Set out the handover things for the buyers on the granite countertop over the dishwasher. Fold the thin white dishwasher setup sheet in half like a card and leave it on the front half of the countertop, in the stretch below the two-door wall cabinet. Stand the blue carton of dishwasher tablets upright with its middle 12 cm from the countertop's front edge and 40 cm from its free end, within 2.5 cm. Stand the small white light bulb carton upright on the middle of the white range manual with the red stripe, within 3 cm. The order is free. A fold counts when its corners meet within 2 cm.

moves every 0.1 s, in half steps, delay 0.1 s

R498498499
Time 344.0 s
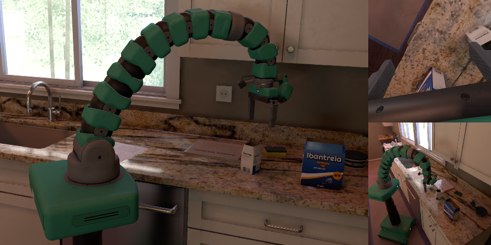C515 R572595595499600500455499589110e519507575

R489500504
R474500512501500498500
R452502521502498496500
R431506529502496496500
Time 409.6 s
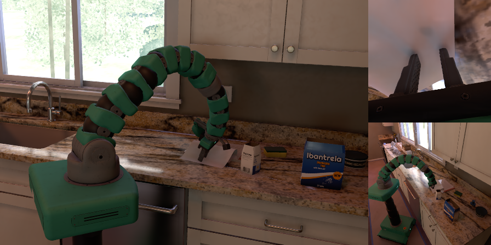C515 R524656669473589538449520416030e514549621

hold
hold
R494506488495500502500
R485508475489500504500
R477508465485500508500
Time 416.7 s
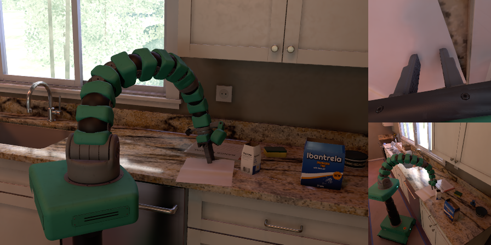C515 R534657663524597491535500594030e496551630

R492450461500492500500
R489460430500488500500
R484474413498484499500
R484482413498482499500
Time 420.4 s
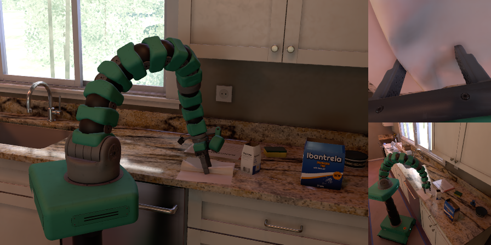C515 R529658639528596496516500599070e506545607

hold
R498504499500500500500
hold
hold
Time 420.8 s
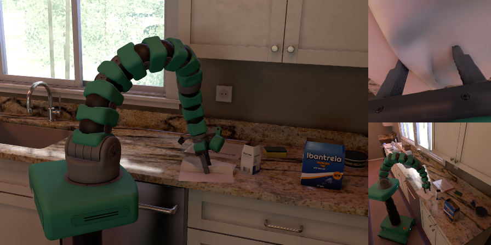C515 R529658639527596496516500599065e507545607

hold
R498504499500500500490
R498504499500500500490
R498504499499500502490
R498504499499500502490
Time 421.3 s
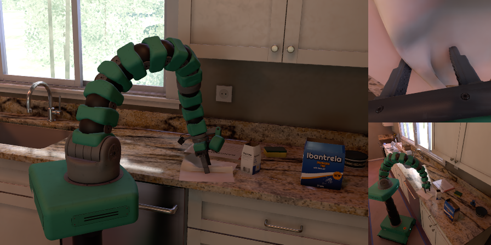C515 R529658639527596496516500599056e507545607

R498504499500500500490
R498504499500500500490
R498504499499500502490
R498504499497500501495
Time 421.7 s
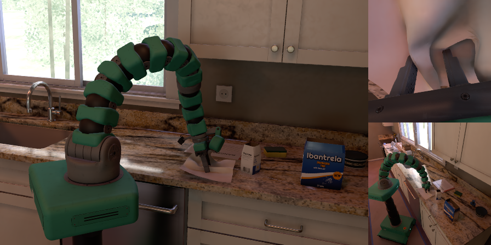C515 R529658639527596496516499599037e507545606

hold
hold
R498504499500500500500
hold
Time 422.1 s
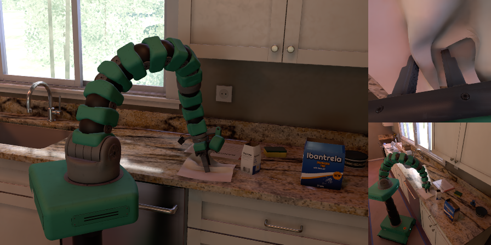C515 R529658639528596496516500599034e506545607

hold
R500498500500500500500
hold
hold
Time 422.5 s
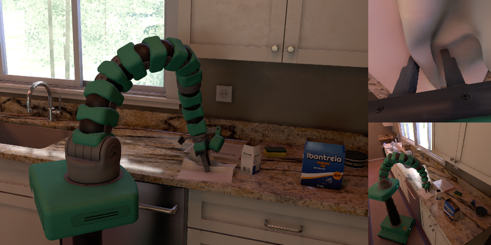C515 R529658639528596496516499599033e507545607

hold
hold
hold
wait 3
R498490499
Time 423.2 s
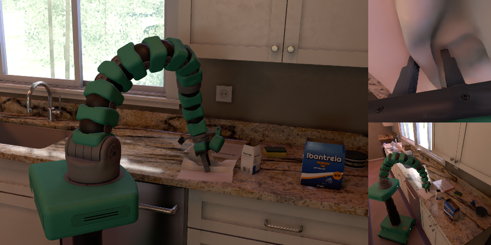C515 R529658639528596496516500599033e506545607

R498480499
R498474499
R498476499
R499478497
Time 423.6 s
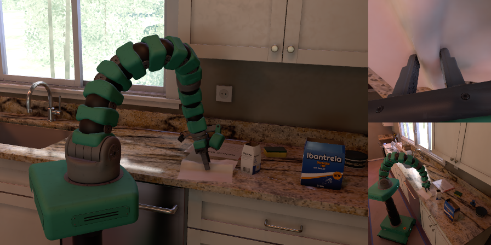C515 R529654639528596496516499599033e506542605

R499480497499500502500
R500486500
hold
hold
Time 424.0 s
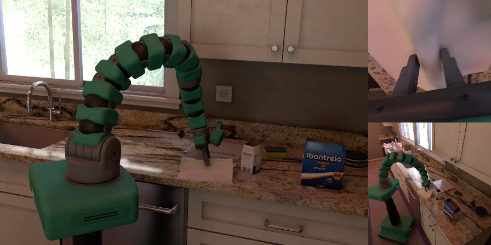C515 R529651639527596496516500599033e506541604

hold
R496482505500500500540
R488468512500500500540
R470472521500500500540
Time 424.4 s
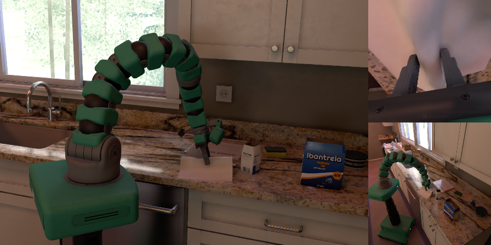C515 R528648640527596496516500599044e504539603

R456488528500500500540
R458508522498500499524e477506529
R472524513e487518527
R488532507500500500500
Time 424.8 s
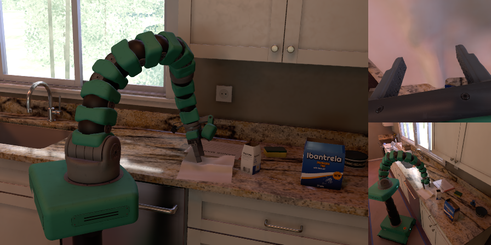C515 R520649645527596495516501599097e500539609

R496532505
R497530501
R498526499
R499520497
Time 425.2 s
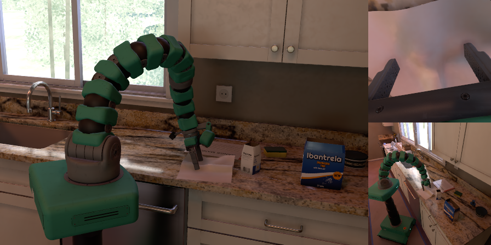C515 R520656645527596495516501599097e500544613

R499516497
R498508499
R498506499500500500497
R498506499500500500490
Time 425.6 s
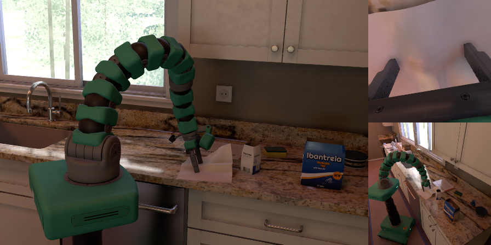C515 R520658645527596496516500599096e500544614

R498506499500500500490
R500506500500500500509
hold
hold
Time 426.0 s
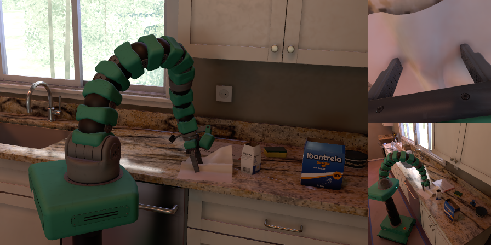C515 R520658645528596496516500599088e500544614

hold
hold
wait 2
R498506499500500500490
R498506499500500500490
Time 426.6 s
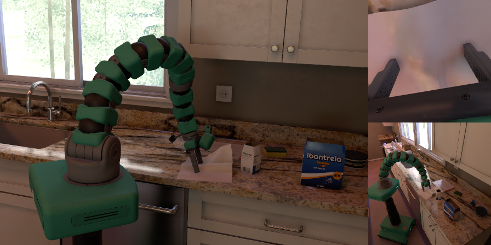C515 R520658645528596496516500599088e500544614

R498506499499500502490
R500506500499500502490
R500506500500500500490
R498506499500500500490
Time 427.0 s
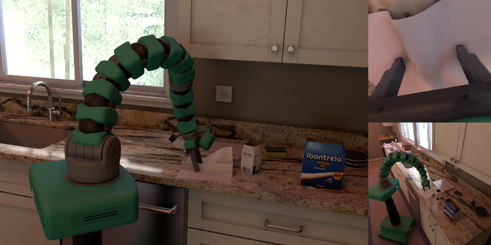C515 R520658645527596496516500599069e500544614

R498506499500500500493
hold
hold
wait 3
R500500500500500500490
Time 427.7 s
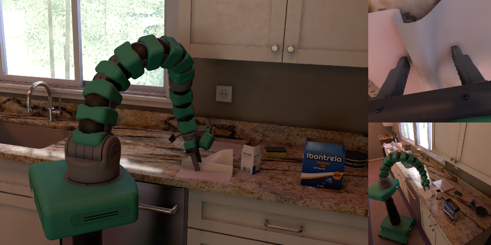C515 R520658645528596496516500599062e500544614

R500494500500500500490
R500488500500500500490
R498486499
R498490499
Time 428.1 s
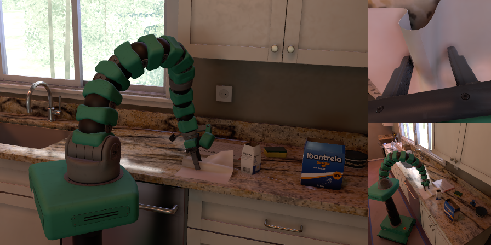C515 R520656645527596496516500599052e500543614

hold
hold
R500498500500500500503
hold
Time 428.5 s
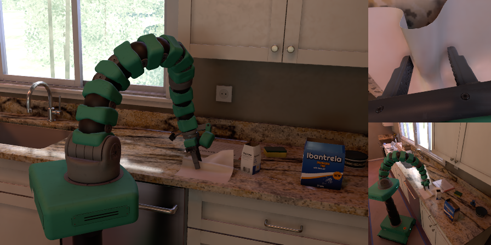C515 R520656645527596496516500599052e500543613

hold
hold
R498498499500500500497
hold
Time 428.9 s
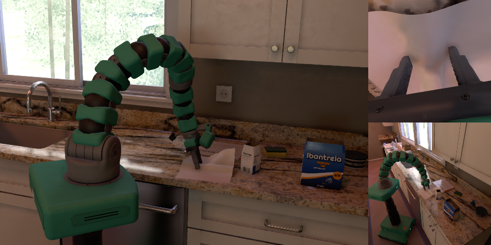C515 R520656645527596496516500599055e500543613

hold
hold
hold
hold
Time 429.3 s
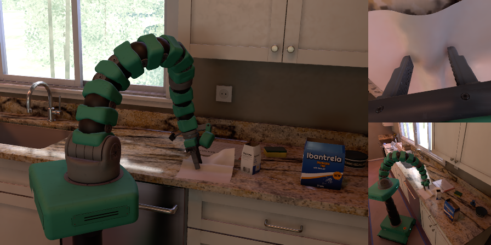C515 R520656645527596496516500599052e500543613

hold
R500480500500500500538
R501464498
R509448495
R522444495498502499500e507474468
R553452492499506497500
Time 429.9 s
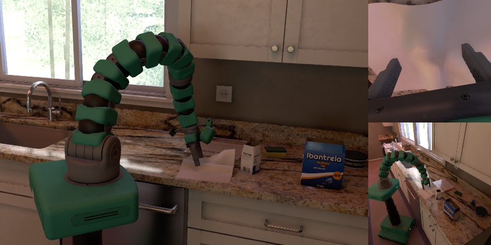C515 R521648644528596495516500599090e500537608

R579464487499508493500
R586474488497510492500
R573482491499508493500
R559486493499506493500
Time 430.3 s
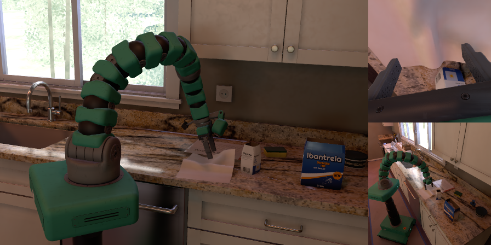C515 R535642642530595493521501598090e503536606

R538490494
R519492498500502496500
hold
R500498500
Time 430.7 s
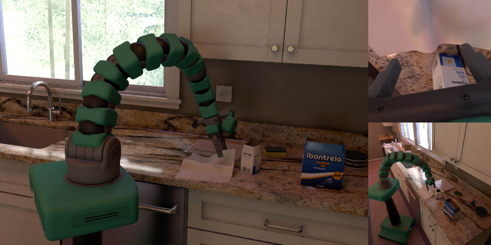C515 R544640641533594491524500597090e506536606

hold
R500498500500500500460
R500502500495500502500
R501506503489500504500
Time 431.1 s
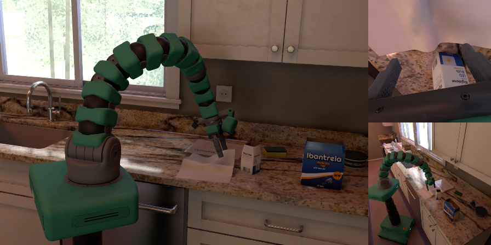C515 R544640641533594491524501597076e506537607

R500508504483500503500
R498510504480500504500
R499510506479500503500
R497512505478498505500
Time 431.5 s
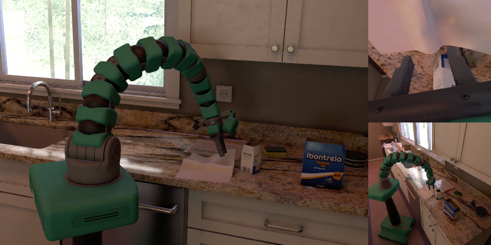C515 R545643642530593480524513596050e503541617

R497518505480498504500
R497526505483500503500
R499534502
R497538501
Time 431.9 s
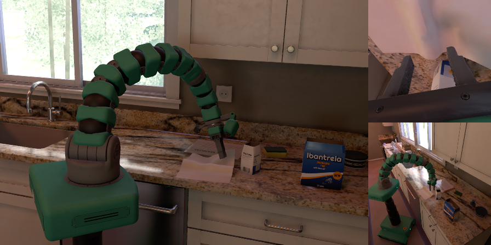C515 R545648643526591467523527593050e501549628

R497532496
R498526499
R501518498503498499500e498518495
R500512500508498497500
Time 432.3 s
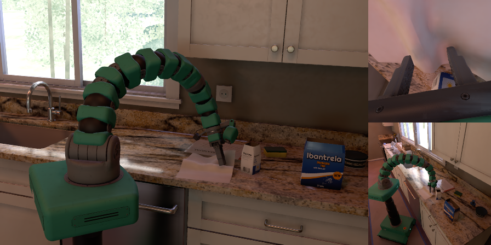C515 R545655643527590467523527593050e501553629

R499508497513500495500
R499506497515500496497
R500506496515500496490
R501508498518500495500
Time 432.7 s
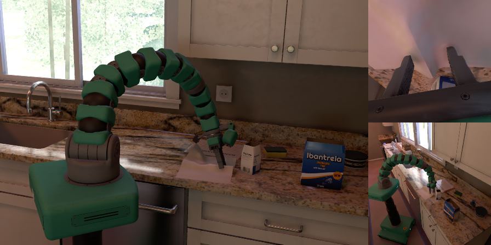C515 R545657643530592476523518596048e504552622

R501506498520500496509
R502506496517500497500e523492462
R501506498514500498500
R501506498512500499500
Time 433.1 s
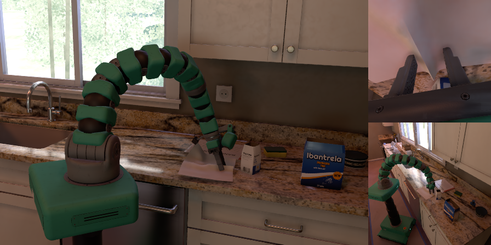C515 R545658643533593488524504597049e507550614

R501506498506500501500e511498492
Re505498503
hold
hold
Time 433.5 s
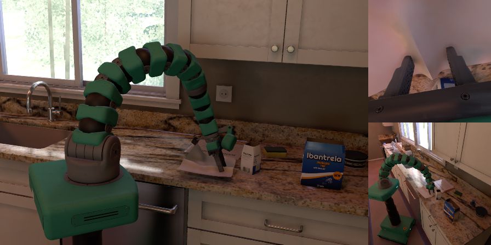C515 R545658643534594492524500597049e508549612

hold
hold
hold
hold
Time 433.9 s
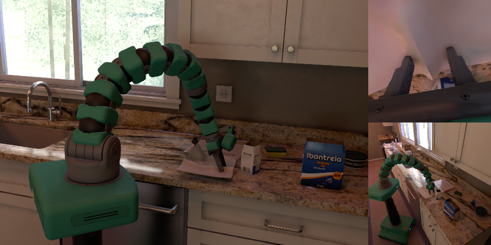C515 R545658643533594492524500597049e509549612

hold
R500504500500500500490
R500504500500500500490
R501504498500500500490
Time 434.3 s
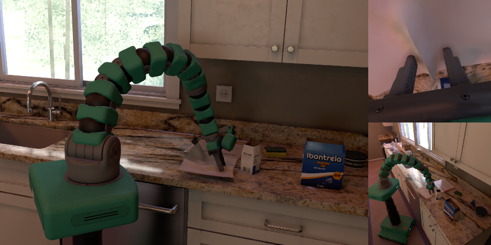C515 R545658643534594492523500597039e509549612

R501504498500502500490
R501504498499502502490
R502504501500500500490
R502504501500500500500
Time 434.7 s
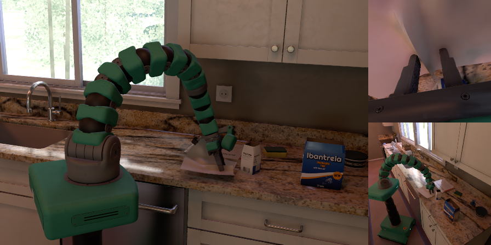C515 R545658643533594492524500597021e509549612

hold
hold
hold
hold
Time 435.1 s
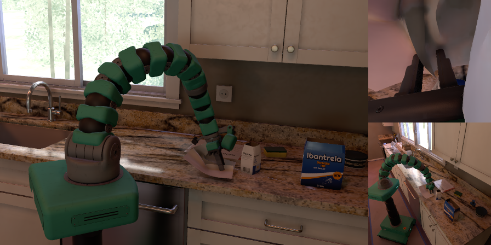C515 R545658643533594492524500597021e508549612

hold
hold
R501494498
R501484498
R503476499
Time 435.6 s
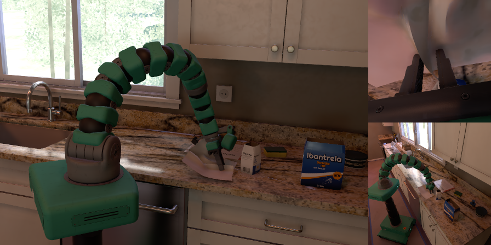C515 R545657642533594492524500597020e508548612

R502472501
R500472500
R498474499
R498476499
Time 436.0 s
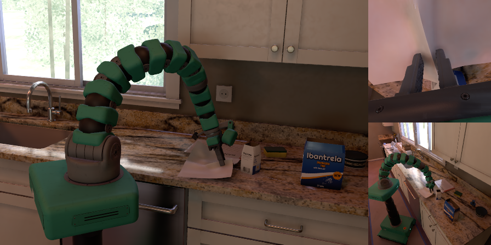C515 R545651643533594492524500597020e508545610

R500478500
R501484498
hold
hold
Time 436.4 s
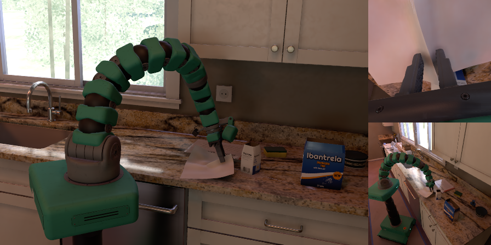C515 R545649642533594492524500597020e507543609

hold
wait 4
R498484499500500500540
R498468499500500500540
R494448499502500505540
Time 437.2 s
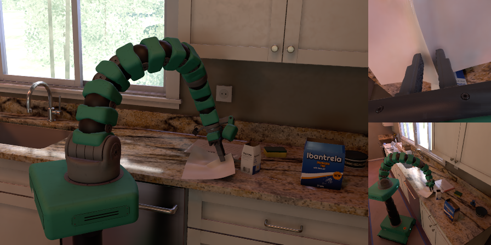C515 R545646642533594492524500597032e507541608

R491436500502500510540
R485428499505500518540
R477426498505500527540
R477430498507500528538
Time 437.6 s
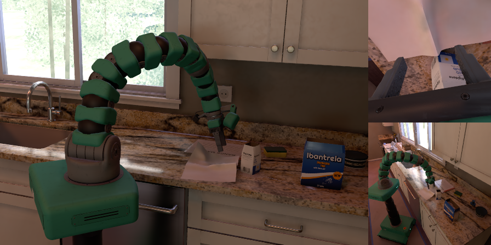C515 R542631642521598495524499597100e506532600

R478444500504500524500
R484456501503500517500
R487470500503500512500
R493484501501500507500
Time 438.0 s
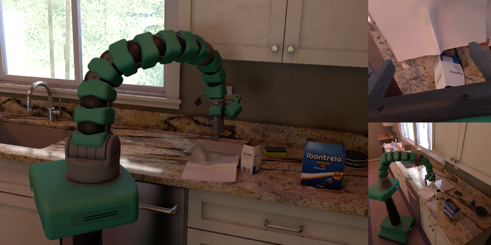C515 R539621642508600499524499597110e506528596

Re501486512
hold
hold
hold
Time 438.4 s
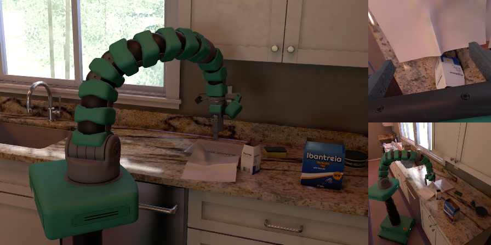C515 R539621642507600498524500597110e507526598

R487506505497498496460
R473518509491496491460
R455530516485494486460
R441538521482494482471
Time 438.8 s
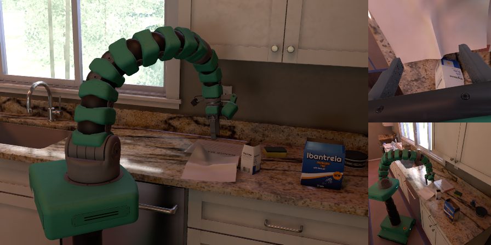C515 R533625644513599492522505598070e503526604

R434546522480494482500
R436550522481492484500
R453554520486494489500
R470558512488496492500
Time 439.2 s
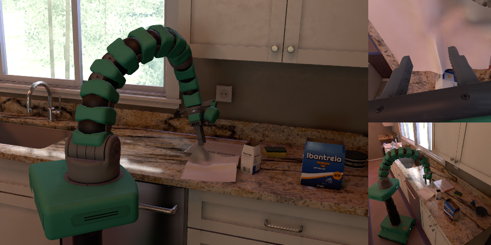C515 R521636649526594479518516597054e491530622

R488556503493498497500
R495550502
R498548499499500502500
R499548502497500501500
